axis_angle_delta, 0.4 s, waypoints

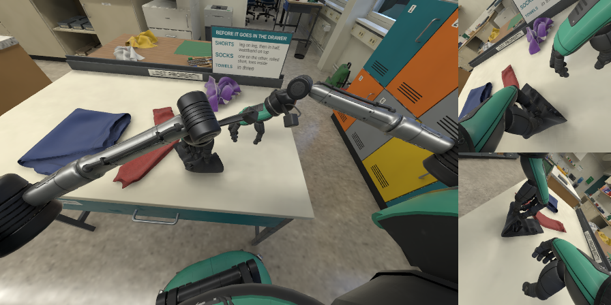R 478 -202 850, -1 -1 -100, 46 89 -1, 54, tips 15 12 125, 21 81 125, 4 81 125, -13 82 122, -27 83 110. L 435 -58 861, -13 -1 -99, -99 -4 13, 2, tips 15 -36 125, 22 -52 126, 8 -53 126, -13 -48 122, -28 -49 109. Base. Head -17 41. Camera 162 -25 1227, 58 -22 -79, -29 -96 6

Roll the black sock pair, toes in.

right position: 0.0 0.0 0.0; gripper: 5.3; thumb: 0.0 0.1 0.0; middle: 0.0 0.0 0.0; little: 0.0 0.0 0.0
left position: 2.2 1.0 0.3; rotation: -0.10 0.77 0.63 11.7; gripper: 0.0; thumb: 0.5 -4.1 -2.2; index: -0.3 2.3 -1.2; middle: -0.3 1.3 -0.7; ring: 0.0 0.0 -0.1; little: 0.0 0.0 0.0
base: 0.0 0.0 0.0
